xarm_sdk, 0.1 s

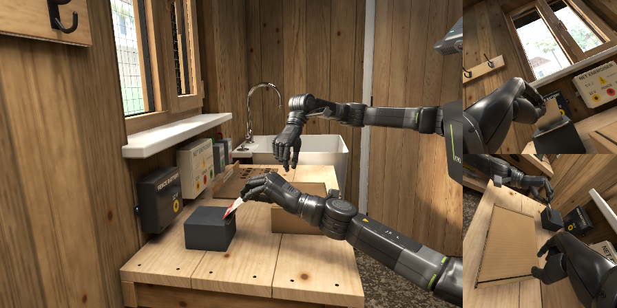R 578 -52 940, 0 0 -100, 47 88 0, 12, tips 15 27 124, 15 66 125, 6 43 75, -10 40 66, -21 39 60. L 663 212 936, 87 -32 -37, -40 -2 -92, 0, tips 15 -42 123, 20 -53 125, 4 -52 125, -13 -54 121, -27 -50 109. Base. Camera 513 968 1209, 24 -95 -21, -97 -24 -5
right.set_servo_cartesian([577.7, -51.7, 939.6, -179.9, 0.1, 151.7])
right.set_gripper_position(110)
right.move_thumb(14.7, 27.2, 124.1)
right.move_index(15.0, 65.9, 125.3)
right.move_middle(6.3, 43.3, 74.7)
right.move_ring(-9.7, 40.2, 66.5)
right.move_little(-21.3, 39.0, 59.9)
left.set_servo_cartesian([662.8, 212.1, 935.9, -112.2, -8.2, -106.5])
left.set_gripper_position(0)
left.move_thumb(15.4, -41.6, 123.3)
left.move_index(20.3, -53.1, 124.8)
left.move_middle(3.9, -51.9, 125.2)
left.move_ring(-12.8, -54.0, 120.9)
left.move_little(-27.4, -49.9, 109.4)
base.move(0.0, 0.0, 0.0)

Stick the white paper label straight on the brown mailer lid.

right.set_servo_cartesian([578.8, -51.8, 938.4, -179.8, 0.0, 151.7])
right.move_thumb(14.7, 27.0, 124.2)
right.move_index(15.5, 66.1, 125.6)
right.move_middle(6.2, 43.2, 74.7)
right.move_ring(-9.8, 40.2, 66.8)
right.move_little(-21.1, 39.0, 60.0)
left.set_servo_cartesian([625.7, 173.1, 958.6, -109.5, -7.3, -107.0])
left.move_thumb(16.3, -49.0, 120.6)
left.move_index(20.2, -46.7, 122.2)
left.move_middle(4.0, -48.9, 124.2)
left.move_ring(-12.7, -53.8, 120.8)
left.move_little(-27.1, -50.6, 109.4)
base.move(0.0, 0.1, 0.0)
